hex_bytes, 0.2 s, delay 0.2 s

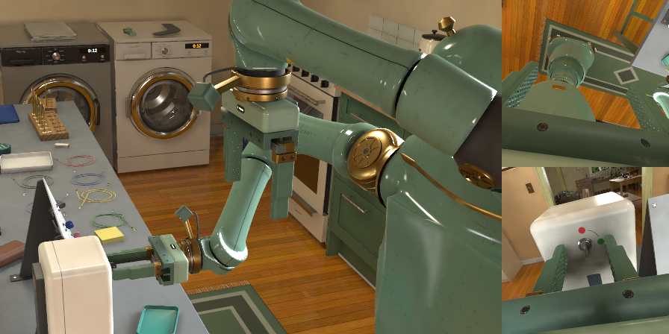R -216 647 1116, -93 -1 -37, -37 0 93, 46. L 20 344 795, 0 100 0, -47 0 88, 110. Camera 867, 2 37 93, 100 -5 0

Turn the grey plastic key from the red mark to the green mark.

7F180280780080080094D800800800800800800000
